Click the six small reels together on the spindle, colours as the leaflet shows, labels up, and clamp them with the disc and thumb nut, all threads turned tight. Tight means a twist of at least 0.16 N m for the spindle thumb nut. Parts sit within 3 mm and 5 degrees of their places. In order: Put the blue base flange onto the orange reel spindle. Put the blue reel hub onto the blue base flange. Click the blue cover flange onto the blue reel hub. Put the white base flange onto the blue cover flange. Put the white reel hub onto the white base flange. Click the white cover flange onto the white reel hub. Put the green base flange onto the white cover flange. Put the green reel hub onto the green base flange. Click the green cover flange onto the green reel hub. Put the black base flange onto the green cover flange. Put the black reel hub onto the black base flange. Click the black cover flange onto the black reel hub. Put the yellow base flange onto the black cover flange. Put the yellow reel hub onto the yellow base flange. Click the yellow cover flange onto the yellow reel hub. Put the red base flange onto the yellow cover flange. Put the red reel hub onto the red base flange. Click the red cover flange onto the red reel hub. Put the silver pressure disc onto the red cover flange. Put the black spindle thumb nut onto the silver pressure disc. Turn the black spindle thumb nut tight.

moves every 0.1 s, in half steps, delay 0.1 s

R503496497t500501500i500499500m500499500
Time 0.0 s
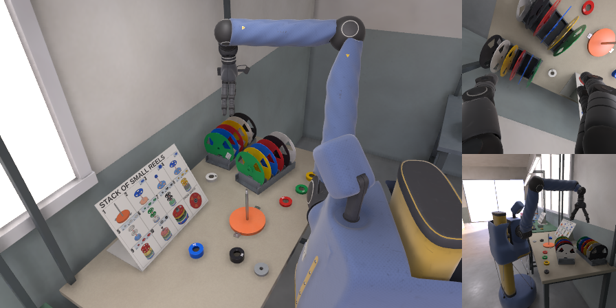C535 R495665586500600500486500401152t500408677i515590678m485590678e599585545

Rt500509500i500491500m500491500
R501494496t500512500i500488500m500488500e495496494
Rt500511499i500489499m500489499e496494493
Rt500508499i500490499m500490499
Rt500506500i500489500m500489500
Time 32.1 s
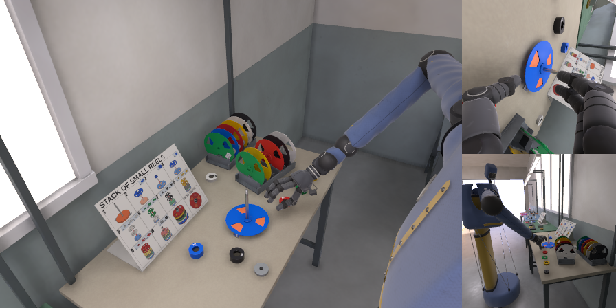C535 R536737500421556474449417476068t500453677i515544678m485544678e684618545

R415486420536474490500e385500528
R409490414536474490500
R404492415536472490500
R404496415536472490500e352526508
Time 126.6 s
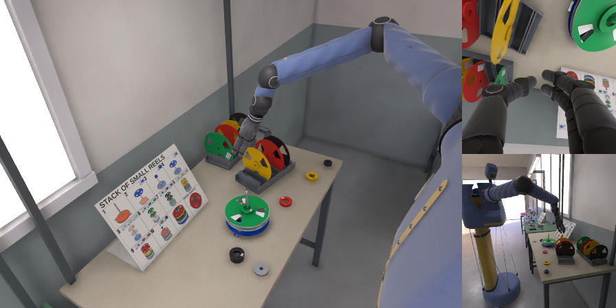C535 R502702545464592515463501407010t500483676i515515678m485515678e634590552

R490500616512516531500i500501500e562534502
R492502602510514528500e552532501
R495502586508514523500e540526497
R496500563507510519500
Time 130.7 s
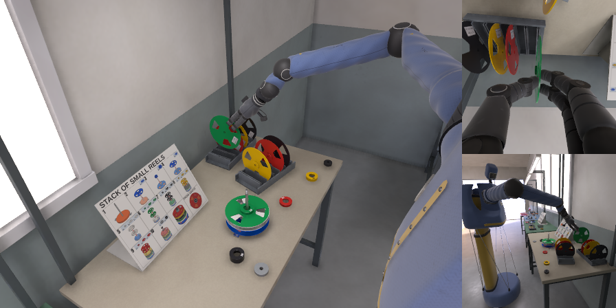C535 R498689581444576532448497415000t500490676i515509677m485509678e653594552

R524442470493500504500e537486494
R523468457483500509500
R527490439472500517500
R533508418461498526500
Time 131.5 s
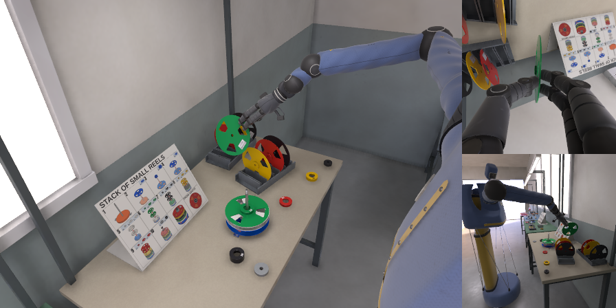C535 R510680555427568505453454424000t500490676i515509677m485509678e680599547

R537534390445496538500
R535538391445496538500
R537540392445496538500
R536538394445498538500e501530498
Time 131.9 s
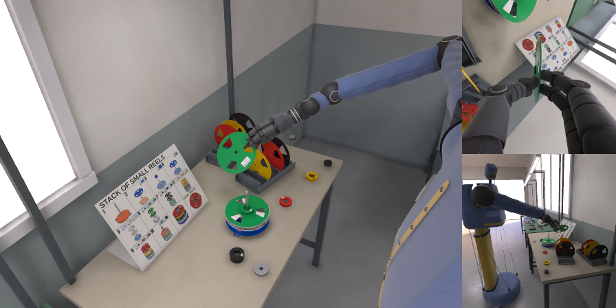C535 R517687532412545482470420449000t500490676i515509677m485509678e694606542

R533538397447498536500e474532509
R531540403452498534500e454546513
R529546411455498530500
R524548428465500525500
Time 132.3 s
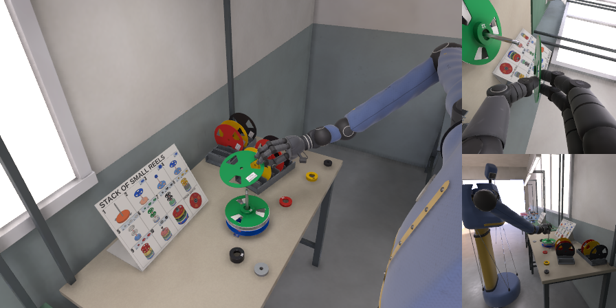C535 R523694511406514470491402482000t500490676i515509677m485509678e691612543

R516548446475500520500
R509544469486500512500
R505540485
R502524494
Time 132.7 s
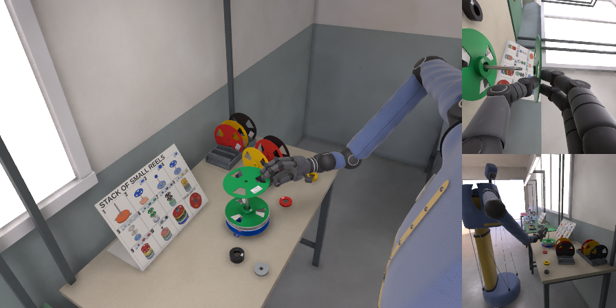C535 R527702501405496469503400501000t500490676i515509677m485509678e680624545

hold
R499498498
hold
hold
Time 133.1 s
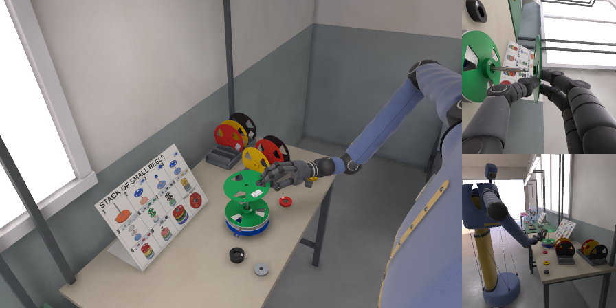C535 R527707500405495469505400502000t500490676i515509677m485509678e678627545

hold
R501508498
R501516498
R501520496
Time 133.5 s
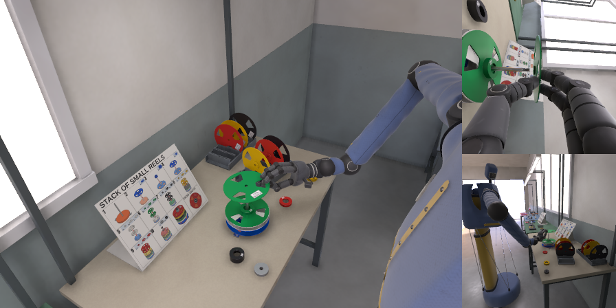C535 R527708500405495469505400502000t500490676i515509677m485509678e678627545

R501518496e482510503
R501516498
R499514498
hold
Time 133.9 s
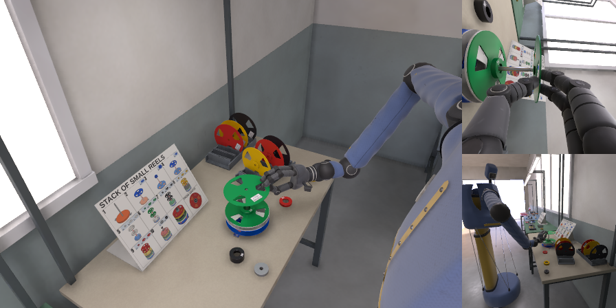C535 R527713500405495469505400502000t500490676i515509677m485509678e674629546

R501500496
hold
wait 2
R501500498t500514493i500489495m500488494
Rt500501500i500499500m500499500
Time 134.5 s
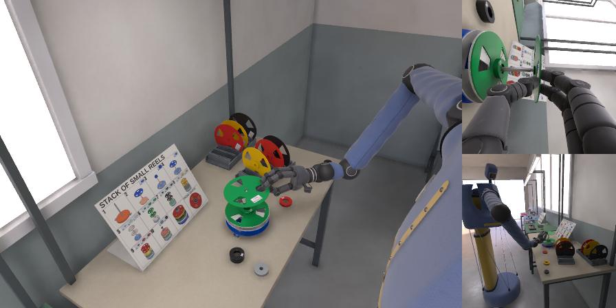C535 R527714500405495469505400502000t500490676i515509677m485509678e674630546

R501500496t500499500i500501500m500501500
Rt500497500i500502500m500502500
Rt500497499i500503499m500503499
Rt500492500i500508500m500509500
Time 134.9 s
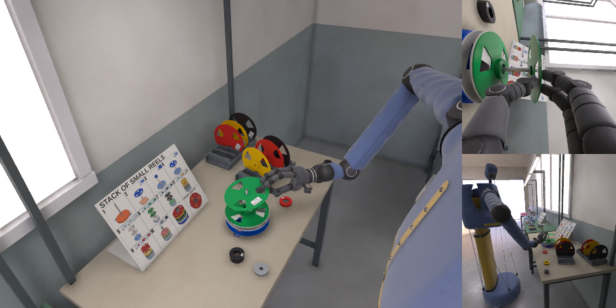C535 R527714500405495469505400502001t500488676i515511678m485511678e673630546

Rt500492500m500508500
R499498498t500495501
R499504498502500492500
R497512497505500483500
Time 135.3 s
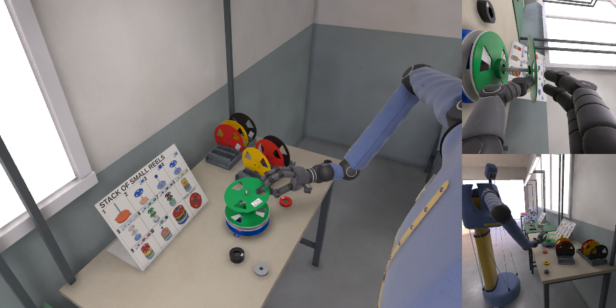C535 R527714500405495469505400502016t500480676i515519678m485519678e673631546

R497516497509500478500
R497518495510500474500
R497524495509500469500t500499500
R495528494510500467500
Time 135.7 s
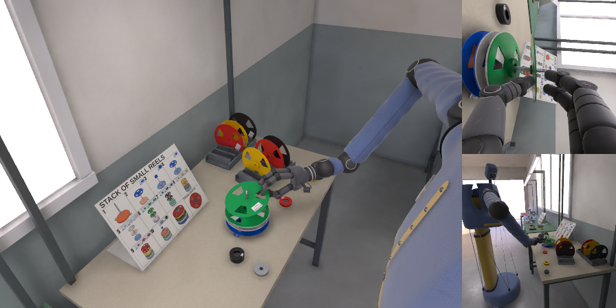C535 R526719500406513470488401496017t500479677i515519678m485520678e676625546

R493534496513498462500
R493538496515498457500
R495536496515500458500e485468508
R497530495511500464500
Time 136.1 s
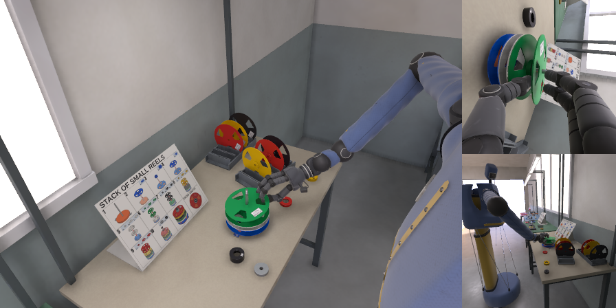C535 R525728499413540472462408488019t500478677i515519678m485520678e678620547

R507516498507500477500
R516506503503500489500
R522502504
R522502504
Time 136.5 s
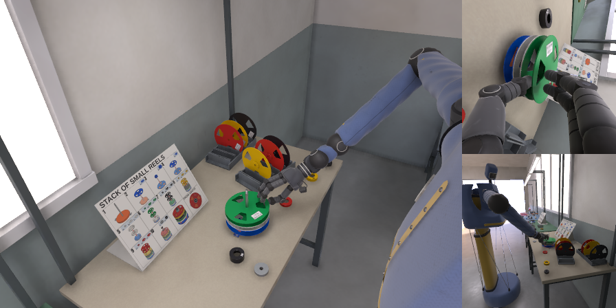C535 R527732500419552474450415484018t500479677i515519678m485520678e676616547

R520506504
R518510503
R518514503e518508495
R516514503e517516493
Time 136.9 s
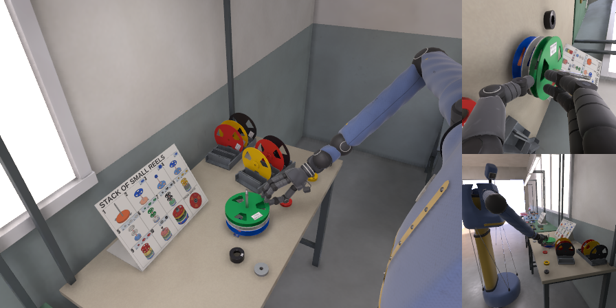C535 R531734501419553473450415484018t500479676i515519678m485520678e679616547

R512508502
hold
hold
hold
R504488499509492497500t500497500i500503500m500503500
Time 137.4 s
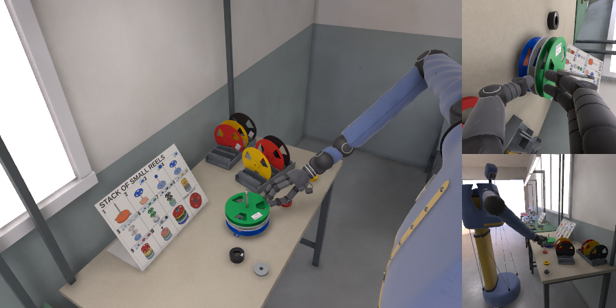C535 R533736502419553473450415484018t500479677i515519678m485520678e682618546

R512478502518484495500
R520466504529476494500
R520458504538468493500
R507458498545462490500
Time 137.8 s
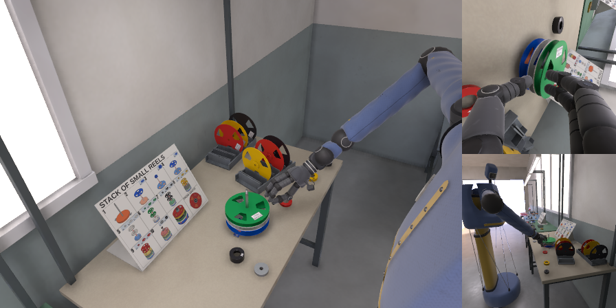C535 R535733503423558472450419469023t500476677i515522678m485522678e685614545

R489466488548458487500
R466478480548458487500
R450484472548458487500e402484527
R443488466548458487500e386476531
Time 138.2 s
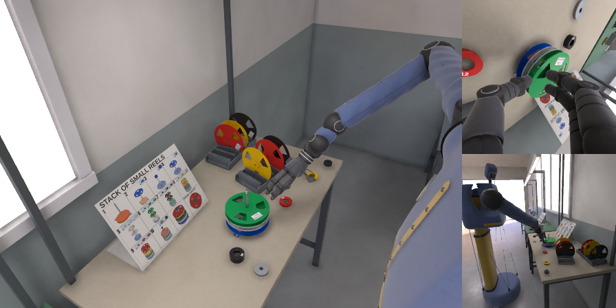C535 R534727501436572473460439432024t500476677i515522678m485522678e681610547

R444488464550460488500
R446490465548460487500
R445490469543464488500
R441496480531474493500
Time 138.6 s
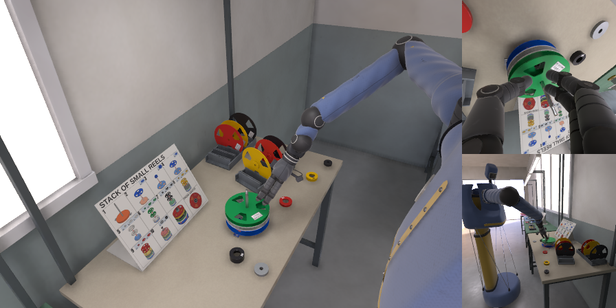C535 R523726496449584483480469407024t500476677i515522678m485523678e656606552

R440504490518486495500
R444510500509494497500e425498500
R454514501e444500500
R473518500e469508499
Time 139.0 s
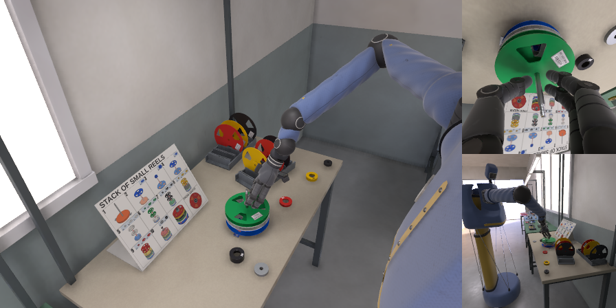C535 R511727494454588490492485401024t500476677i515522678m485523678e635604553

R490518499e486510498
R499518498
R501514496
R502518494
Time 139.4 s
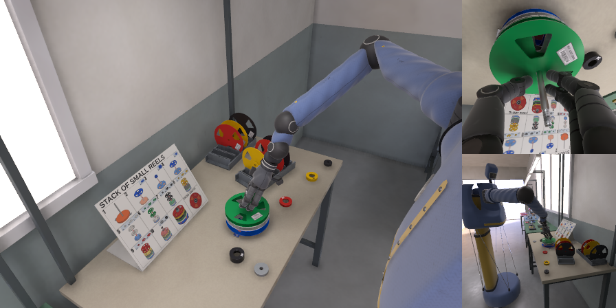C535 R507730495454588491492485401023t500477676i515522678m485523678e630604552

R501524496
R501522496498500499500t500499501
Rt500498501i500501501m500499500
Rt500501500i500498500m500497499
